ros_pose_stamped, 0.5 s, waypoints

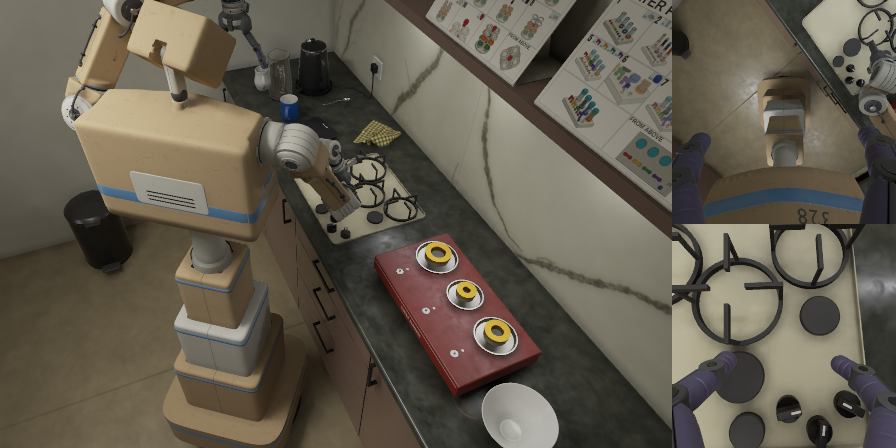R 413 -365 110, 23 -37 -90, -84 -54 1, 84, tips 0 -50 146, 0 50 147. L 347 -13 598, 0 0 -100, 0 -100 0, 126, tips 0 75 146, 0 -74 147. Base. Camera -925 -585 1333, 68 14 -72, 23 -97 3
right_pose: {position: {x: 0.4128, y: -0.3650, z: 0.1098}, orientation: {x: 0.856, y: -0.467, z: 0.192, w: 0.109}}
right_gripper: {position: 0.0838}
right_thumb: {thumb_x: 0.0000, thumb_y: -0.0504, thumb_z: 0.1457}
right_index: {index_x: 0.0000, index_y: 0.0499, index_z: 0.1465}
left_pose: {position: {x: 0.3470, y: -0.0135, z: 0.5978}, orientation: {x: -1.000, y: 0.000, z: 0.001, w: 0.001}}
left_gripper: {position: 0.1261}
left_thumb: {thumb_x: 0.0000, thumb_y: 0.0746, thumb_z: 0.1460}
left_index: {index_x: 0.0000, index_y: -0.0741, index_z: 0.1465}
base: {forward: 0.0000, left: 0.0000, turn_left: 0.000}

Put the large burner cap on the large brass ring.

right_pose: {position: {x: 0.4483, y: -0.3065, z: 0.0673}, orientation: {x: 0.871, y: -0.445, z: 0.184, w: 0.095}}
right_gripper: {position: 0.0842}
right_thumb: {thumb_x: 0.0000, thumb_y: -0.0506, thumb_z: 0.1457}
right_index: {index_x: 0.0000, index_y: 0.0503, index_z: 0.1465}
left_pose: {position: {x: 0.3474, y: -0.0136, z: 0.5980}, orientation: {x: -1.000, y: 0.000, z: 0.001, w: 0.001}}
